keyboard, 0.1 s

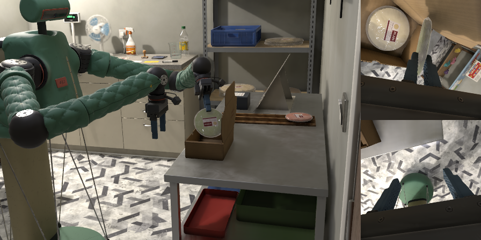R -101 523 1572, 0 100 0, -29 0 -96, 80. L 98 488 1732, 9 76 -64, 10 -65 -76, 12. Base. Camera 666, -1 29 96, 100 4 0

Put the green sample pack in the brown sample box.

L> f14 x12
